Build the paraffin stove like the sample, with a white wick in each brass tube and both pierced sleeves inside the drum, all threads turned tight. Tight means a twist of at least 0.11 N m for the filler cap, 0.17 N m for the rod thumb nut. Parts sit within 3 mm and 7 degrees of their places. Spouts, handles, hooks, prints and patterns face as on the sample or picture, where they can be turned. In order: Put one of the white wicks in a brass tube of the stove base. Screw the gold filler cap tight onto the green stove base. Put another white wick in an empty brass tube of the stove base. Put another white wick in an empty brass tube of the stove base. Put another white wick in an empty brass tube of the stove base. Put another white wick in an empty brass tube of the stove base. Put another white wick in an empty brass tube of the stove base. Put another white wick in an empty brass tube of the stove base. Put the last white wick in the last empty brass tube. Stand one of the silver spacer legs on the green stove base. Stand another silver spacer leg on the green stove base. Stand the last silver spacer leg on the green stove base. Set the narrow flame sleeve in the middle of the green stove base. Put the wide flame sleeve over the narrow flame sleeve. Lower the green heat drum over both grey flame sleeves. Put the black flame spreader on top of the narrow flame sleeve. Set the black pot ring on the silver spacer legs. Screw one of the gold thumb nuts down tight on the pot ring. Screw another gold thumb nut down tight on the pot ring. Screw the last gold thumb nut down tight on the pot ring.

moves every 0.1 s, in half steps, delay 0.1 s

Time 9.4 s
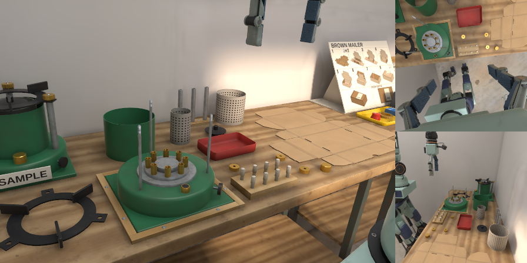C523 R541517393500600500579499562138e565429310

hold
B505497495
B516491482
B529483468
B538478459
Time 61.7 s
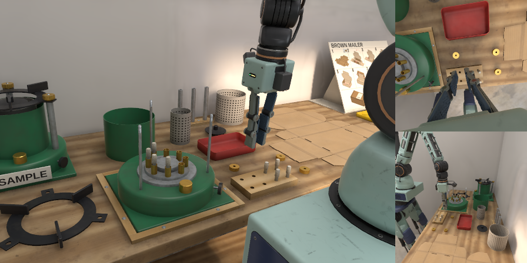C523 R542574417496600505579501562023e543437357

R533552493502500499500
R512554498
R502540499
R499524498502500499478
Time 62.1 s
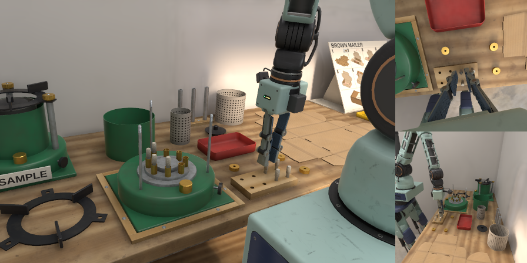C523 R548586416496600505579500562023e545440366

R499512498
hold
hold
hold
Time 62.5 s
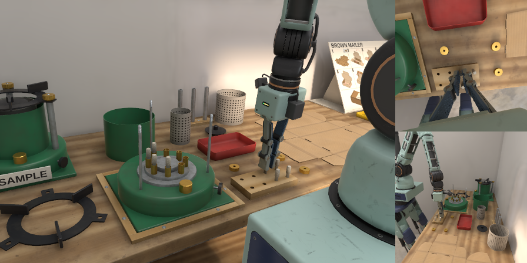C523 R548588416496600506579499562010e545442368

R500500500
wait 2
R500484500
R497466500
R490444498498498501500
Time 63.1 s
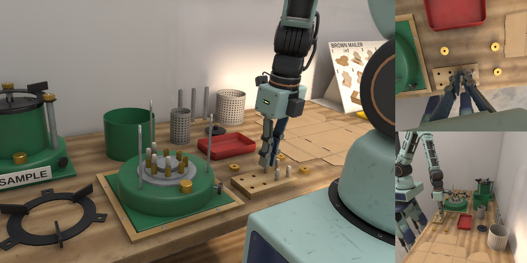C523 R548585416496600506579500562009e545441367

R477432498498492501500
R449444495500480500500
R421464490499470498500
R405474488499464498500
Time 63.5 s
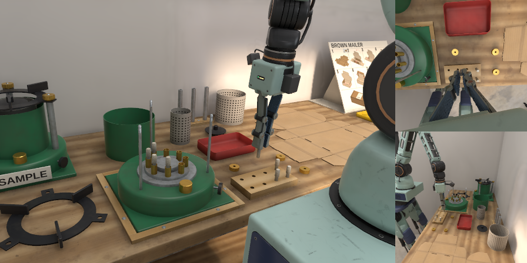C523 R540573415495600506572500570009e546436356

R402476488498464501500
R400476486498462501500
R400478486498462501500
R402478488500462503500e475504489
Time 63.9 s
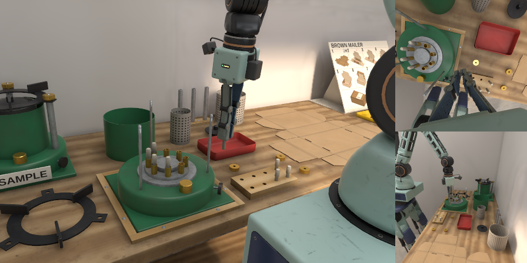C523 R518567412495600503550500587009e542435351

R402480488500462503500
R400490486498462501500
R407504488498466501500
R430512491500474500500
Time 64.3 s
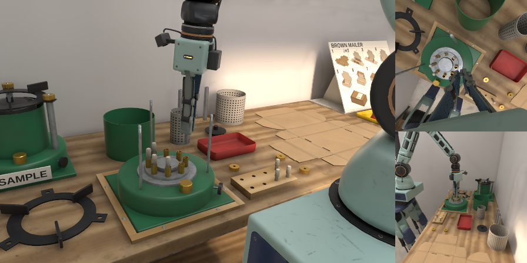C523 R497564409494600501523501597009e536437351

R456512495501482502500
R480508498
hold
R500500500
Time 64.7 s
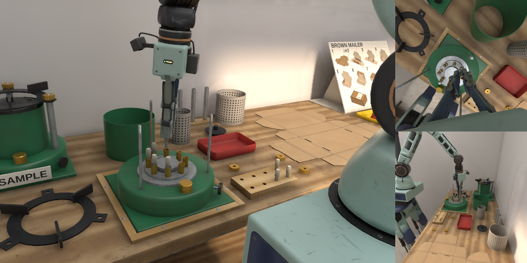C523 R488567408493600501512500599009e530439353

hold
hold
R500508500
R502518499497500500500
R500524500
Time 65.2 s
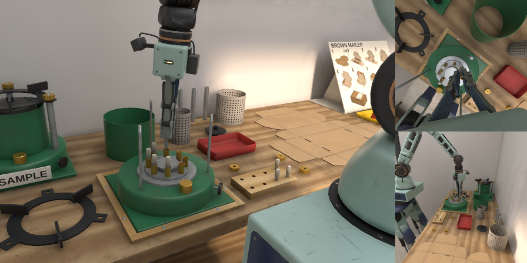C523 R488567408493600501512500599009e530439353

R501524502500500500500
R500522500
R500520500
R501514502
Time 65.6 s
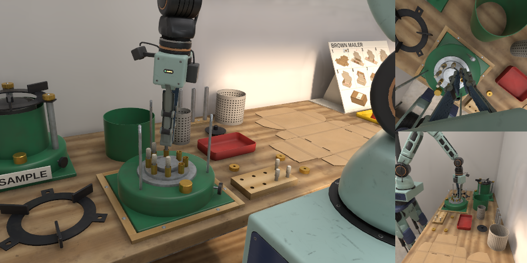C523 R488572408493600500512501599009e528441355

R501508502500500500510
R500506500500500500508
hold
hold
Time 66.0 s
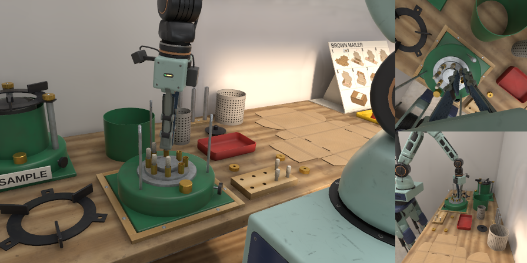C523 R488573408493600500512501599016e528442356

hold
hold
hold
R500482500
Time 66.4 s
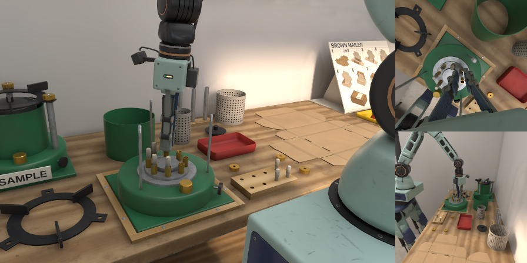C523 R488574408493600500512501599018e528442356

R503462500
R504444502
R512438505500500500505
R537462513499502498500
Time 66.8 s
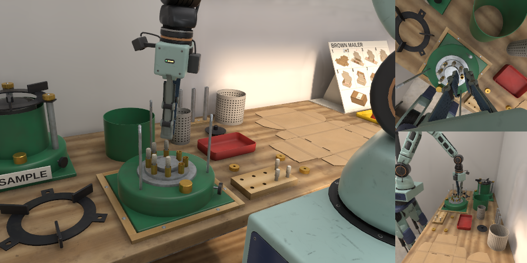C523 R489564408493600500512501599018e531439353

R566496520500504497500
R587518524500506497500
R600524521500506497500
R605526514499506496500
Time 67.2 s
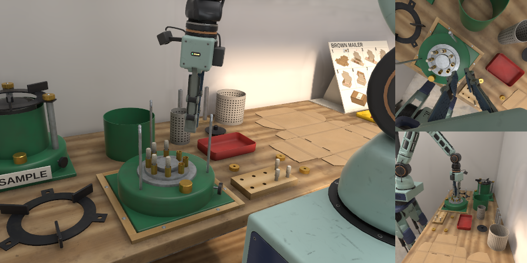C523 R505564413495600500516501599023e537437352

R604526507499506496500
R602526501500506497500
R604526494502506496500e519496505
R604526484501506494500e518498503
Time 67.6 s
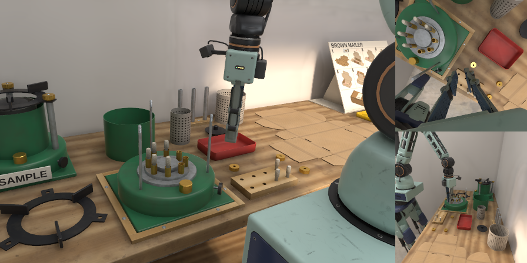C523 R528570414496600500520501598023e543436355

R600528480499506496500e521498506
R590532477499506496500
R575540477499504496500
R544550484
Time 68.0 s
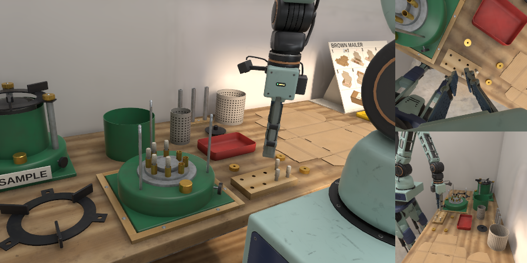C523 R548576410499600500524500597023e548436357

R518556493500502497500
R504544499
R500528500502500499478
R500514500
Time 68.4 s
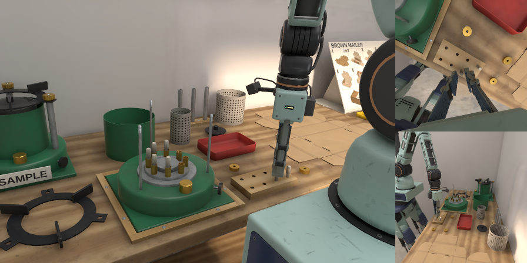C523 R552587408500600500525500597023e548439365

hold
hold
hold
hold
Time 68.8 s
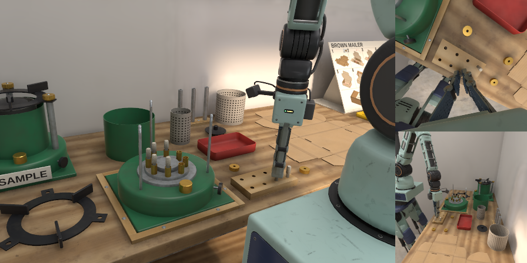C523 R552588408500600500525500597009e548440367

hold
R500484500
R497464503
R488446507
R476438518
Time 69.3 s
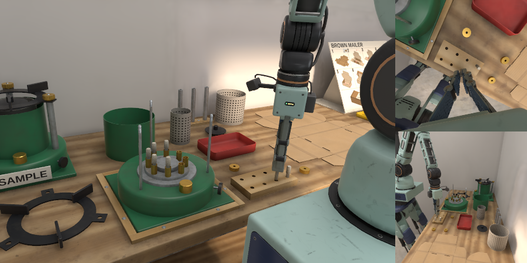C523 R552583409500600501525499597009e548438363

R451450535497498500500
R429468549497496500500
R413480549500494500500
R407480541501494502500
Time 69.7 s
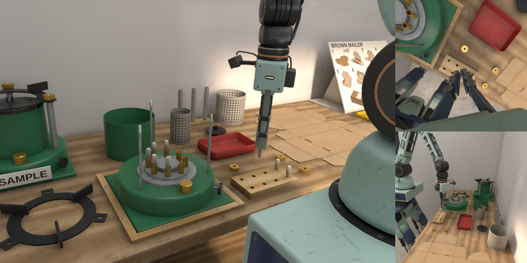C523 R540573417501600499523501597009e545437358

R403478524501494502500
R400478505498494501500
R405480480498494501500
R412480459498494501500
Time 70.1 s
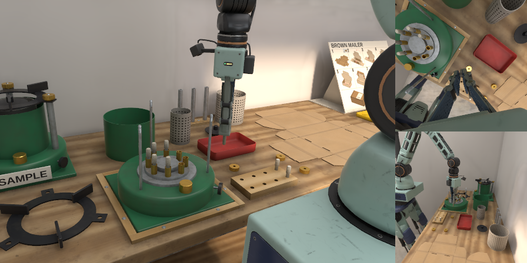C523 R519568420501600499519501598009e538439359

R424478436501494502500
R436482423500494500500
R448494416498494501500
R458506418
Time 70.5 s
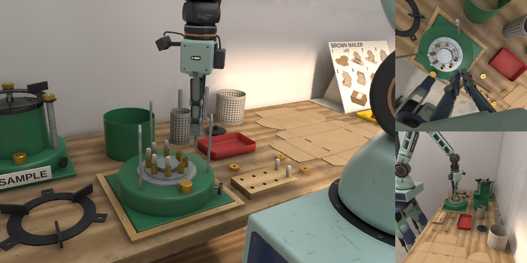C523 R503564406501600500514500599009e536436350

R471512433498498501500
R483510454e493498482
R493506479497498500500
R498502494
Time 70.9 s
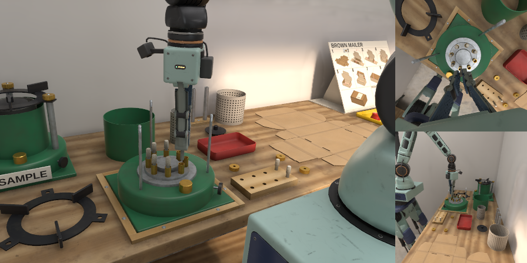C523 R497566393500600499512501599009e536435344

hold
hold
R501510502
R501520502
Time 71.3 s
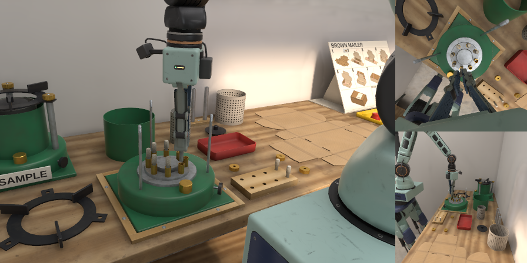C523 R497566393500600498512502599009e535435344

R501524502
R500524500
R500524500
R501522502
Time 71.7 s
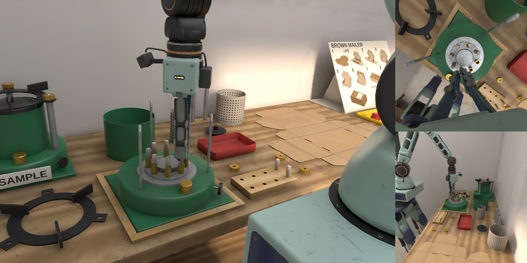C523 R497571393500600498512502599009e533436346

R501516502
R501508502500500500510
R501506502500500500508
R500506500
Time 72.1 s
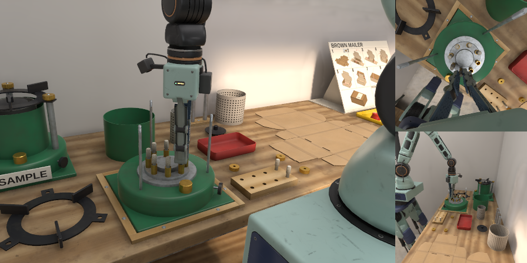C523 R497574393500600498512502599015e531437348

hold
hold
hold
R500480500
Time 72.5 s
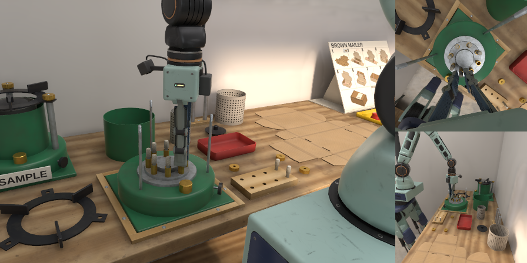C523 R497574393500600498512502599018e531437348

R500460500
R499440506
R501436514500502500505
R512460542500508500500
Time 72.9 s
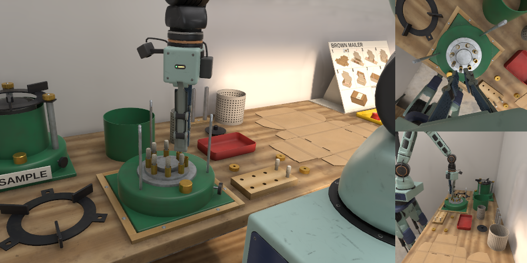C523 R497564394500600498512502599018e536435345

R522492573500512500500
R531514591500516500500
R542520598500518500500
R557522593502522499500
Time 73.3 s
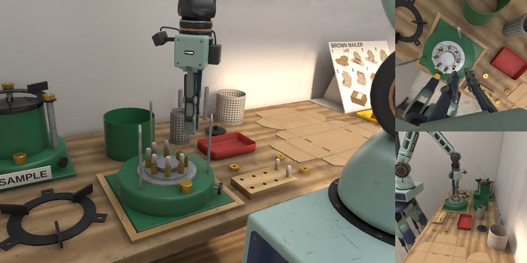C523 R503563409500600498522502598023e536436349

R570522585503524500500
R582522565503524500500
R595522549504524499500e510510531
R603522527503524500500e518504519
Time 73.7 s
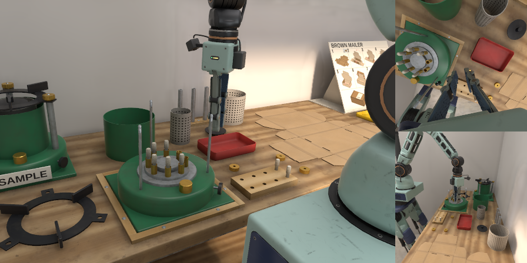C523 R519568426500600498539502592023e535441361

R605522504502522499500
R609520488502522499500
R603522474502520499500
R591528469502516499500
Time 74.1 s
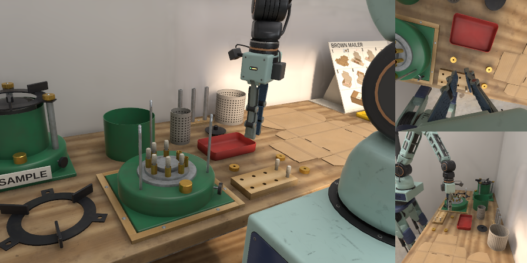C523 R542572426499600499554501584023e541441364

R574536470502512499500
R543550480
R516560492500502497500
R503550500
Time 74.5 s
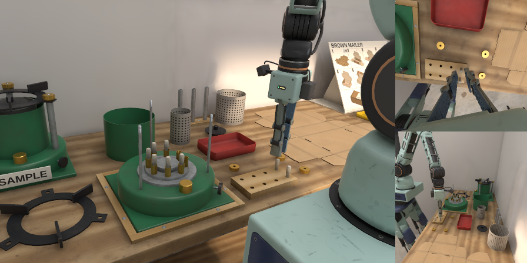C523 R555582421499600500560500580023e546441367

R500530500499500498478
R500512500
hold
hold
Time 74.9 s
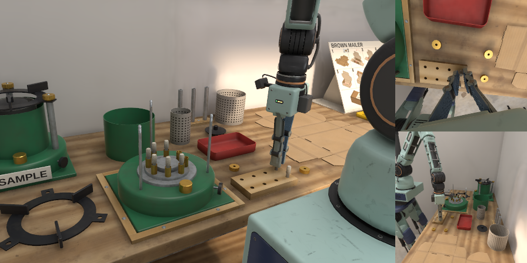C523 R556588421500600500560500580010e545445373

R500500500
hold
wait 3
R500484500
R497464500
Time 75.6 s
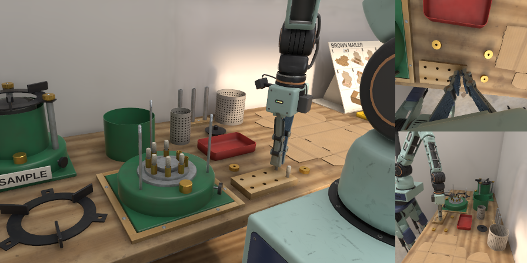C523 R556588421500600500560500580009e545445373

R487444497
R475436495
R446450488500500500500
R419470481
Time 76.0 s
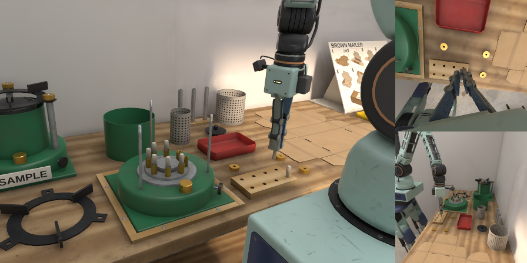C523 R552575420500600500560499580009e545440364

R406480477
R401482475500500500500
R401482475e469496466
R400482476e469498469
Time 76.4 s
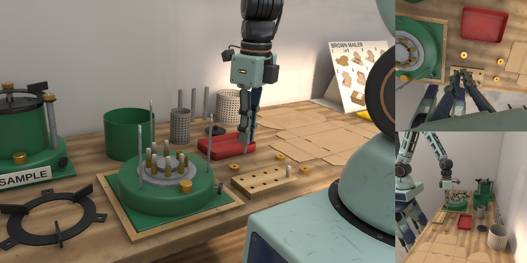C523 R531571415501600501560499580009e540437356

R400482476500500500500e473498473
R400482476
R401486475
R408488477501500502500
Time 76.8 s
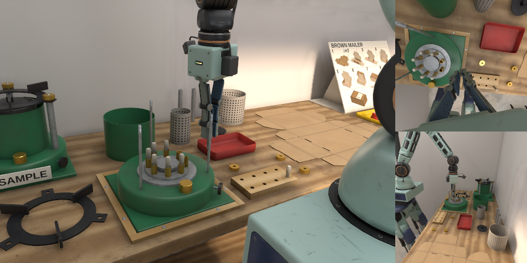C523 R509567410502600501560498580009e533437350

R429496483
R454504489
R478506495500500500500
hold
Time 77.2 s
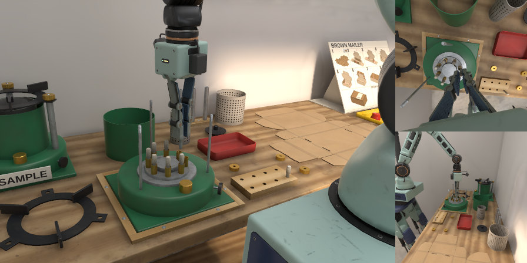C523 R495566406502600501560498580009e528439348

hold
hold
hold
R500510500
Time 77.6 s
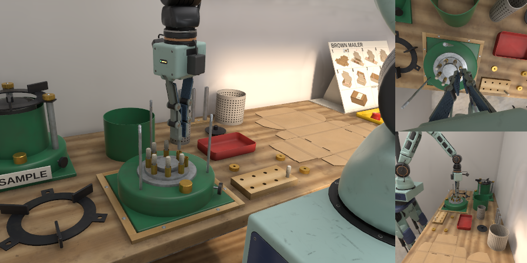C523 R495566406502600502560498580009e527439348

R502518499497500500500
R503524500
R501526502
R500524500
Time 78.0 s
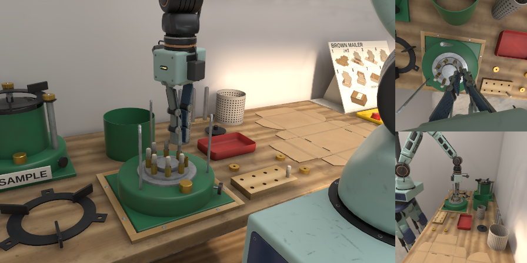C523 R495570406502600500560499580009e526440350

R500522500
R501516502
R501510502500500500510
R501508502500500500508
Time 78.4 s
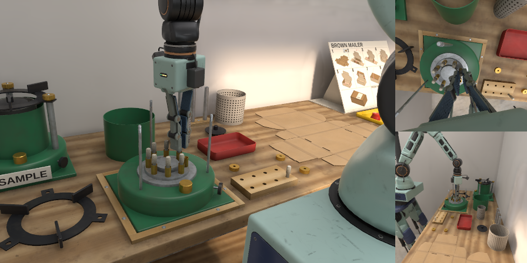C523 R495573406502600500560499580009e524441351

hold
hold
hold
hold
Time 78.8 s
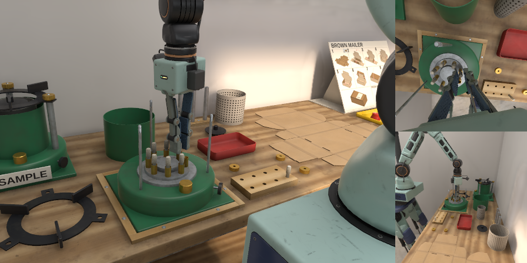C523 R495574406502600500560499580018e524442352

hold
R499480498
R500458500
R504440502
R511436504500502500505
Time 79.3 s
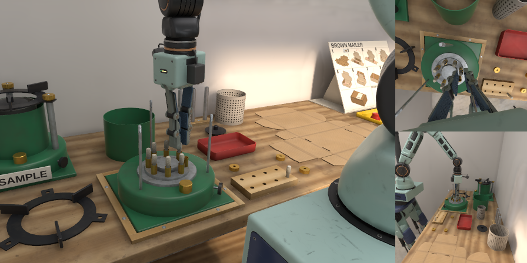C523 R495570406502600500560499580018e526440350

R536460515500504500500
R564492527500508500500
R588516534500510500500
R599524532500512500500e517500520
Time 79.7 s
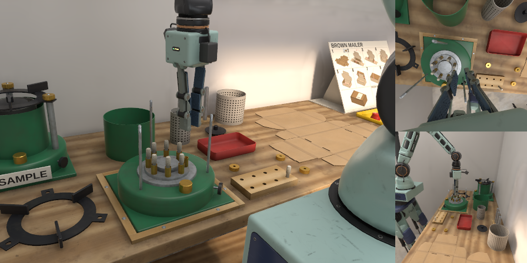C523 R503561410502600501563498578023e533437348

R603526524498512501500e517500520
R606526518500512500500
R607526513500512500500
R608526504500512500500
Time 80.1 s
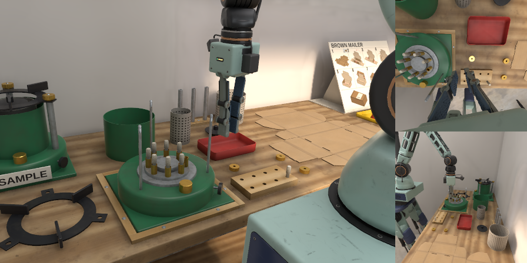C523 R526567415501600500570500572023e538436352

R608526496500514500500
R605528489502512499500
R594532485502510499500
R578540485499510498500
